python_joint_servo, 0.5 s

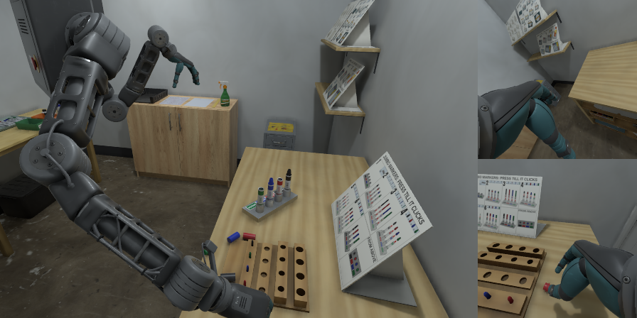R joints -44 28 49 67 105 -34 -28, 127 -737 73, 42 26 -87, 51 -86 -1, 15, tips 15 26 124, 15 69 125, 6 43 74, -10 40 66. L joints 20 -7 -27 128 -15 -115 18, 454 70 421, 0 0 -100, -100 0 0, 96, tips 15 12 123, 21 -106 124, 4 -106 125, -13 -107 122. Torso joints 568. Camera -189 -1026 669, 59 67 -44, 76 -65 2
right.servo_j([-0.770, 0.482, 0.847, 1.162, 1.839, -0.598, -0.483])
right.gripper.move(0.015)
right.move_thumb(0.015, 0.026, 0.124)
right.move_index(0.015, 0.069, 0.125)
right.move_middle(0.006, 0.043, 0.074)
right.move_ring(-0.010, 0.040, 0.066)
left.servo_j([0.346, -0.126, -0.473, 2.241, -0.270, -2.011, 0.310])
left.gripper.move(0.096)
left.move_thumb(0.015, 0.012, 0.123)
left.move_index(0.021, -0.106, 0.124)
left.move_middle(0.004, -0.106, 0.125)
left.move_ring(-0.013, -0.107, 0.122)
torso.move(0.568)

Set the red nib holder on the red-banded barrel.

right.servo_j([-0.656, 0.480, 0.866, 0.992, 1.873, -0.644, -0.633])
right.move_index(0.014, 0.068, 0.126)
right.move_middle(0.006, 0.043, 0.075)
right.move_ring(-0.010, 0.041, 0.066)
